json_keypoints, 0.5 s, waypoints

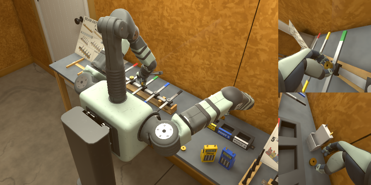R 645 -199 64, -6 9 -99, 76 65 1, 35, tips 12 15 104, 20 63 105, 6 63 105, -9 34 55. L 497 282 93, -1 0 -100, -44 -90 0, 19, tips 15 -22 105, 20 -55 105, 5 -54 105, -9 -36 47. Base. Camera -374 -527 1031, 55 53 -65, 69 -73 -2
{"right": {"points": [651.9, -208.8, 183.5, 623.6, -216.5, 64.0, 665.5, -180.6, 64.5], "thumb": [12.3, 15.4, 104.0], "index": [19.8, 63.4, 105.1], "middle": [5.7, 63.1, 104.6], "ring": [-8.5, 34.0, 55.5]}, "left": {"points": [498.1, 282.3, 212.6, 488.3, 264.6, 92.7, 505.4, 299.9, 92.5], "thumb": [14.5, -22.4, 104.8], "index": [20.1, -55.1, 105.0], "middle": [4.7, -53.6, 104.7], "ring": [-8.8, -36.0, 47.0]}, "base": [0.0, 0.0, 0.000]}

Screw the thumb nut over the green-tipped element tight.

{"right": {"points": [652.0, -207.6, 183.8, 623.7, -215.4, 64.2, 665.5, -179.6, 64.7], "thumb": [12.4, 15.3, 104.0], "index": [19.8, 63.5, 105.1], "middle": [5.7, 63.5, 104.6], "ring": [-8.6, 34.0, 55.6]}, "left": {"points": [496.1, 283.6, 211.0, 483.7, 281.4, 91.0, 507.3, 285.1, 90.9], "thumb": [12.3, -32.3, 102.6], "index": [18.7, -50.4, 104.2], "middle": [4.7, -52.0, 104.3], "ring": [-8.8, -36.0, 46.9]}, "base": [0.0, -0.1, 0.000]}
